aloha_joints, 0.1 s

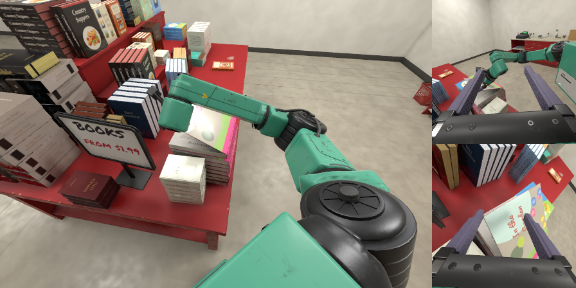R joints 59 49 -52 108 -153 86 36, 580 -204 367, 73 -26 -63, -3 -94 35, 80. L joints 40 43 -8 99 -49 82 -48, 394 99 621, -3 -100 -7, -100 3 1, 80. Torso joints 885. Camera 118 -44 755, 54 -38 -75, -58 -82 0
[0.700, 0.754, -0.136, 1.731, -0.862, 1.433, -0.836, 1.00, 1.026, 0.850, -0.902, 1.881, -2.662, 1.510, 0.624, 1.00, 0.885]

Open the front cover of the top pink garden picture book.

[0.702, 0.753, -0.139, 1.731, -0.864, 1.432, -0.834, 1.00, 1.060, 0.877, -0.838, 1.939, -2.617, 1.684, 0.725, 1.00, 0.885]
